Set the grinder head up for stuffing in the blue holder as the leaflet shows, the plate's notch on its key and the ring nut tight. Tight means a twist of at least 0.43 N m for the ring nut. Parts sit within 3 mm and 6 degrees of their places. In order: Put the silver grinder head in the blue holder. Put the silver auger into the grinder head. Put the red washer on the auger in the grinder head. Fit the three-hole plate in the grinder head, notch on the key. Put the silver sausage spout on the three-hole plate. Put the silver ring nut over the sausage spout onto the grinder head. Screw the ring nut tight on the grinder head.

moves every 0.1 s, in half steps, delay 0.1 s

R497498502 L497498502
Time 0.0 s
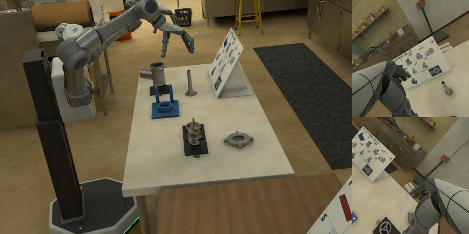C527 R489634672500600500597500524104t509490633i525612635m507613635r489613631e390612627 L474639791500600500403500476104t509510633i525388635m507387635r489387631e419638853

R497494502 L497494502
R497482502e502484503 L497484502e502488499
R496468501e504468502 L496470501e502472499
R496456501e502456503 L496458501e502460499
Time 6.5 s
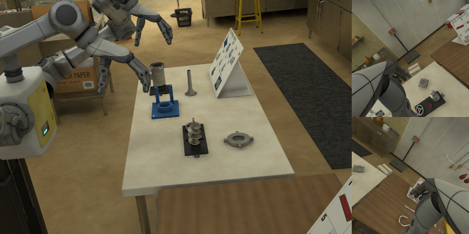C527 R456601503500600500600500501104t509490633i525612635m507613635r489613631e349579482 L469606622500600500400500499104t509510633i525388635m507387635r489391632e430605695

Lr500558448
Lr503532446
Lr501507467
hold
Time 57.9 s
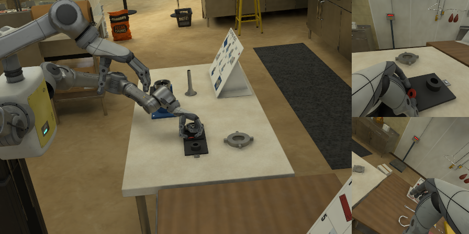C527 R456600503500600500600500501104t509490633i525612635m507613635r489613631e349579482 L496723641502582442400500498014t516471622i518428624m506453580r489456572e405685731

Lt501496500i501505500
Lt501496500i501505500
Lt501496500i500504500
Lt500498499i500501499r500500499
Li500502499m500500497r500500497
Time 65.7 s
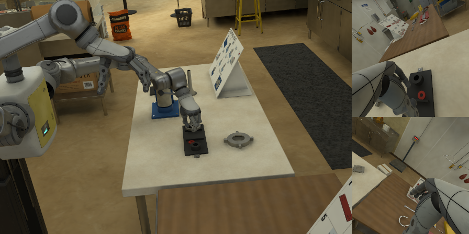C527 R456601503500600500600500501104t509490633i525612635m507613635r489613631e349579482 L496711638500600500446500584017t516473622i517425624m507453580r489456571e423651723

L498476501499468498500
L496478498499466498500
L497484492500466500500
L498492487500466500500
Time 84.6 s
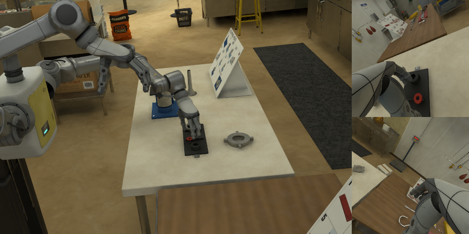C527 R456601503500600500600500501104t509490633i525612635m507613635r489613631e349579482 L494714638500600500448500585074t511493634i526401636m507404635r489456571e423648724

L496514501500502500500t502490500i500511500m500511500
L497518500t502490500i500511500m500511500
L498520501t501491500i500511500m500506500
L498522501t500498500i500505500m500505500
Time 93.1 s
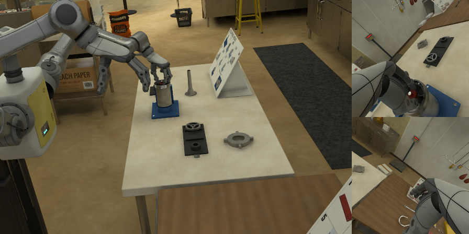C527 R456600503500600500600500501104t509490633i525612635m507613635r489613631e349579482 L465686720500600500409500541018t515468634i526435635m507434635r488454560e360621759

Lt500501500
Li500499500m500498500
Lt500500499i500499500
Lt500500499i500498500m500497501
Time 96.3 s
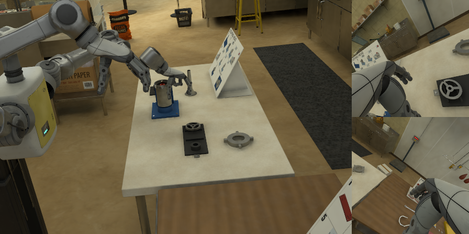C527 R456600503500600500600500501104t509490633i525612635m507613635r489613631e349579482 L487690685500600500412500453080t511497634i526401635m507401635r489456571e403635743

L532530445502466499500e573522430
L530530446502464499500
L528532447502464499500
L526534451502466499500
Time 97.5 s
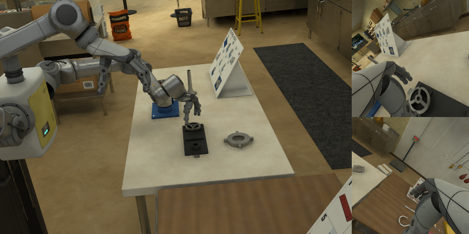C527 R456601503500600500600500501104t509490633i525612635m507613635r489613631e349580482 L499711665501600501453502412080t511497634i526401635m507401635r489456571e431652711

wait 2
L498498504
hold
L498498504
hold
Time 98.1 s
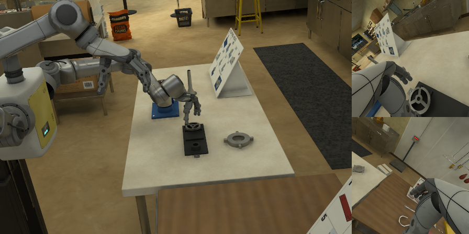C527 R456601503500600500600500501104t509490633i525612635m507613635r489613631e349580482 L499711665501600501452502412080t511497634i526401635m507401635r489456571e430652711

hold
L498500501
L498512501
L498532501e501512494
L498544501
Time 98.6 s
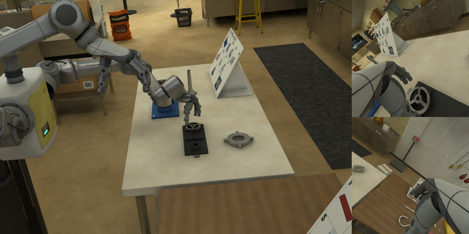C527 R456601503500600500600500501104t509490633i525612635m507613635r489613631e349580482 L499713665501600501453501412080t511497634i526401635m507401635r489456571e430653711

L498542501
L497532502
hold
hold
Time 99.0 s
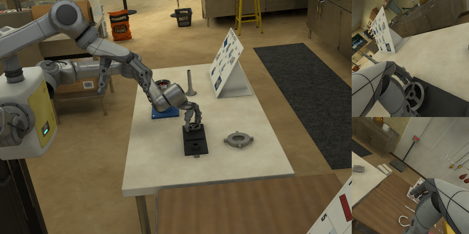C527 R456601503500600500600500501104t509490633i525612635m507613635r489613631e349580482 L499721665500600501453502412080t511497634i526401635m507401635r489456571e430657710

hold
L498498501
Lt500499500i500501500m500502500
Lt501496500i500505500m500505500
hold
Lt501496500i500505500m500505500
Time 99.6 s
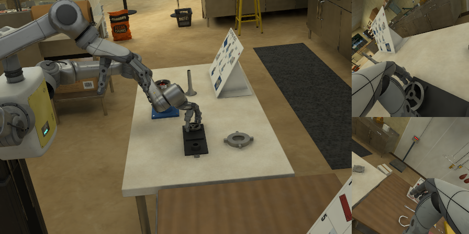C527 R456601503500600500600500501104t509490633i525612635m507613635r489613631e349580482 L499721665501600501453502412077t511496634i526402635m507403635r489456571e430657710

Lt501496500i500505500m500505500
Lt501496500i500505500m500505500
Lt501496500i500505500m500505500
Lt500501500i500505500m500500499
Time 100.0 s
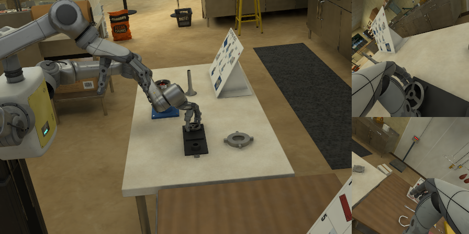C527 R456601503500600500600500501104t509490633i525612635m507613635r489613631e349580482 L499721665501600501453502412065t512491634i526410635m507409636r489456571e430657710

Lt500497500i500501500m500501500
Lt500490500i500503500m500504499r500500498
Lt501484499i499505500m500507499r500500497
Lt501484499i499506500r500500497
Lt501485499i499508500m500508499r500500497
Lt501485499m500509499r500500497
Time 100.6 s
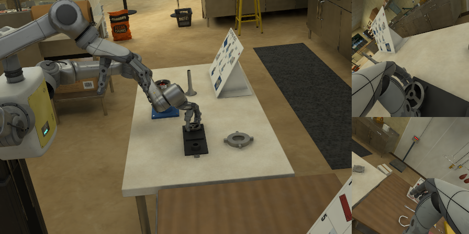C527 R456601503500600500600500501104t509490633i525612635m507613635r489613631e349580482 L499721665501600501453502412063t512489634i526410636m507409635r489456568e430657710

Lt501485499r500500497
Lt501485499r500499497
Lt501485499r500499497
L498494501t500485499r500499497
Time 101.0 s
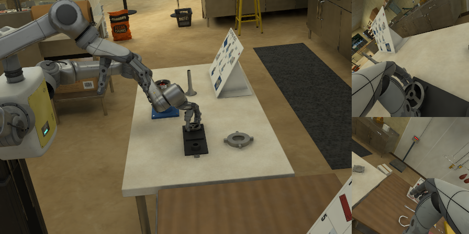C527 R456601503500600500600500501104t509490633i525612635m507613635r489613631e349580482 L499721665501600501453502412063t512490634i526411636m507410635r489456565e430657710

L498476501t500485499r500499497
L498456501t500485499
L497450502t500485499r500499498
L497456502t500485499
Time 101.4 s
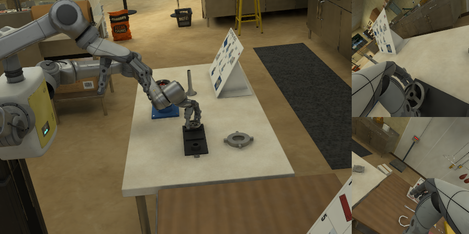C527 R456601503500600500600500501104t509490633i525612635m507613635r489613631e349580482 L499716665501600501452502412063t512490634i526411636m507410635r489454561e430655711

L498472501t500485499
Lt500485499
Lt500485499
Lt500485499
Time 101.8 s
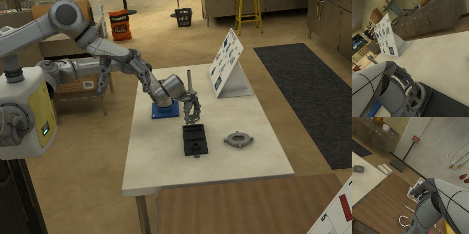C527 R456601503500600500600500501104t509490633i525612635m507613635r489613631e349580482 L499711665501600501453502412063t512490634i526411636m507410635r489454560e430652711

L495496504500504500500t500485499
L488486514500514500500t500485499
L481476529500526500500t500485499e477478544
L477470536500534500500t500485499e466468559
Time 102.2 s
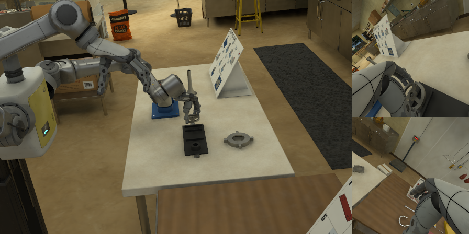C527 R456601503500600500600500501104t509490633i525612635m507613635r489613631e349580482 L499710666501600502449502414063t512490634i526411636m507410635r489454560e429651714

L477470539499536498500t500485499
L475468540499536498500t500485499
L477466539498536501500t500485499
L475468538498538501500t500485499
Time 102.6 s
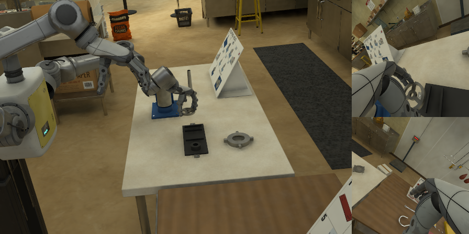C527 R456600503500600500600500501104t509490633i525612635m507613635r489613631e349580482 L494704674502600501428502430063t512490634i526411636m507410635r489454560e421645727

L475468538500538500500t500485499
L474466539500536500500t500485499
L475466538497536500500t500485499
L477466539497536500500t500485499e438466547
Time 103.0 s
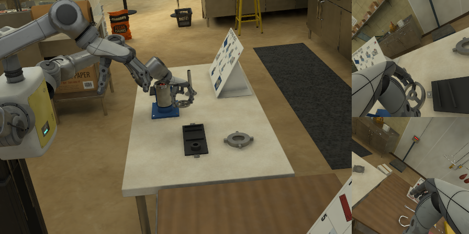C527 R456600503500600500600500501104t509490633i525612635m507613635r489613631e349580482 L489697682502600501412502452063t512490634i526411636m507410635r489454560e409640739

L477468539500536500500t500485499
L475468538500536500500t500485499i500507499
L475468538498538501500t500485499
L477468539498538501500t500485499
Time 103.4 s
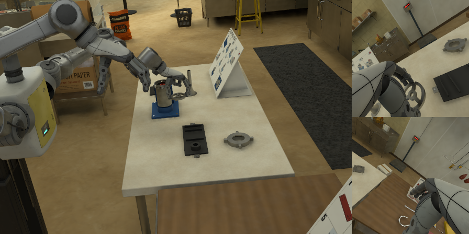C527 R456600503500600500600500501104t509490633i525612635m507613635r489613631e349579482 L484691690502600501402502478063t512490634i526411636m507410635r489454560e395633748

L477466539497536500500t500485499
L475468538497536500500t500485499
L475468538498536501500t500485499
L475468538500536500500t500485499
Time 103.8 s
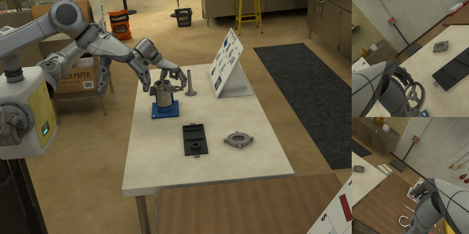C527 R456600503500600500600500501104t509490633i525612635m507613635r489613631e349579482 L479685698502600499400502506063t512490634i526411635m507410635r489454560e382627754

L477470539500536500500t500485499
L475474540498536501500t500485499
L473478542498536501500t500485499
L473480544500536500500t500485499
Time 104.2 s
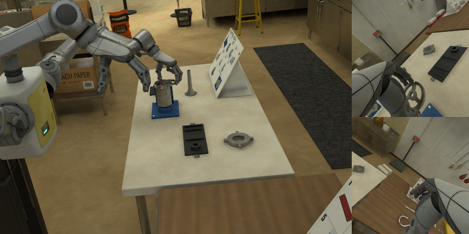C527 R456600503500600500600500501104t509490633i525612635m507613635r489613631e349579482 L474679706501600499405502532063t512490634i526411635m507410635r489454560e371622757

L472482543500538500500t500485499
L472484540498538501500t500485499
L474488539500536503500t500485499
L477498534500536503500t500485499
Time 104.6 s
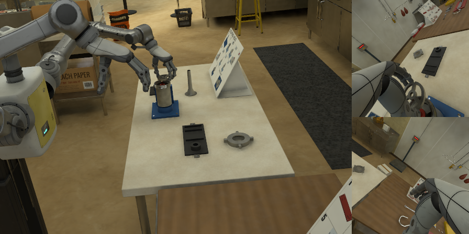C527 R456600503500600500600500501104t509490633i525612635m507613635r489613631e349579482 L469676715502600498418503557063t512490634i526411635m507410635r489454560e365619758

L483510527500536503500t500485499
L489520515500534500500t500485499i499507500
L495526506500528500500t501485499
L496518501501516502500t501485499
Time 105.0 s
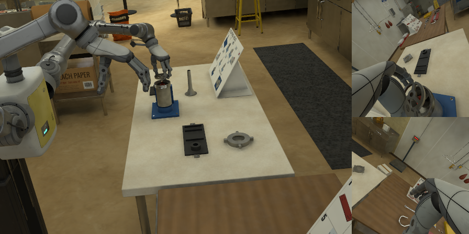C527 R456600503500600500600500501104t509490633i525612635m507613635r489613631e349579482 L465677721501600497435503576063t512490634i526411635m507410635r489454560e365620758

Lt501485499
Lt501485499
Lt501485499
Lt501485499
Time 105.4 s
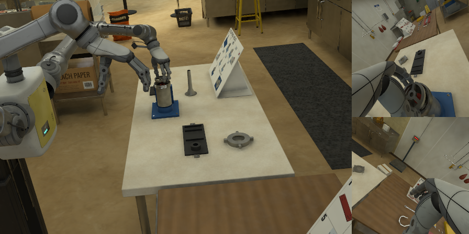C527 R456600504500600500600500501104t509490633i525612635m507613635r489613631e349579482 L465680721500600497441502581063t512490634i526411636m507410635r489454560e367621758

Lt501485499
L499498498t501485499
L498496497t501485499
L498496497t501485499
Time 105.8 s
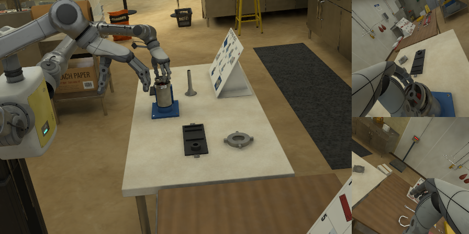C527 R456600504500600500600500501104t509490633i525612635m507613635r489613631e349579482 L465680721500600497441502580063t512490634i526411636m507410635r489454560e367622758

Lt501485499
Lt501485499
Lt501485499
L499500498t501485499
L499502498t501485499
L499504498t501485499e508496497
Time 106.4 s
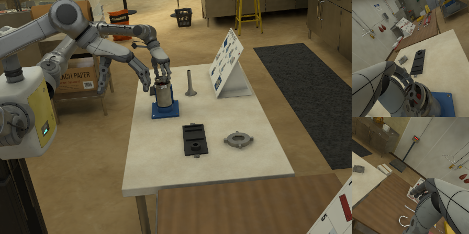C527 R456600503500600500600500501104t509490633i525612635m507613635r489613631e349579482 L465680721500600497441502580063t512490634i526411636m507410635r489454560e367622758

L499506498t501485499
L497506500t501485499
L497506500t501485499
L497504500t501485499
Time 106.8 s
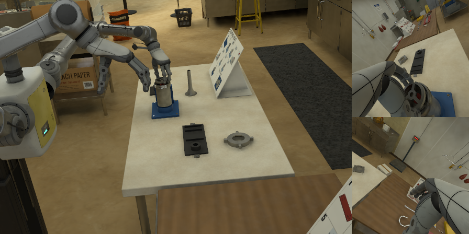C527 R456600503500600500600500501104t509490633i525612635m507613635r489613631e349579482 L465682720500600497441502581063t512490634i526411636m507410635r489454560e367621758

Lt501485499
Lt501485499i498507499
Lt501485499
Lt501485499
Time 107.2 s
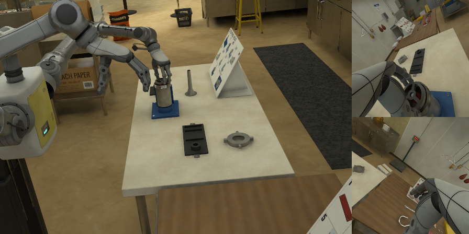C527 R456600503500600500600500501104t509490633i525612635m507613635r489613631e349579482 L465683721500600497441502581063t512490634i526411636m507410635r489454560e367621758

Lt501492500i500504500m500504500
L497498500t500499500i501500500m501500500
Lt500501500m500499500
L499500498i500499500
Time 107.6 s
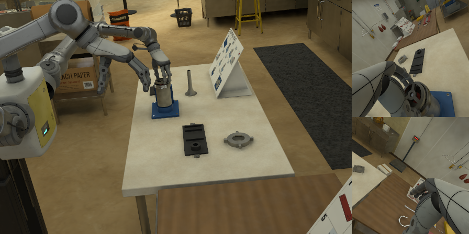C527 R456600503500600500600500501104t509490633i525612635m507613635r489613631e349579482 L465683721500600497441502580064t512491634i526411635m507410636r489454560e367621758

Lt500501500i500499500m500499500
Lt500502500i500496500m500497500r500501502
Lt499505500i500493500m500494500r500501503
L496498498500502500500m500494500r500501506
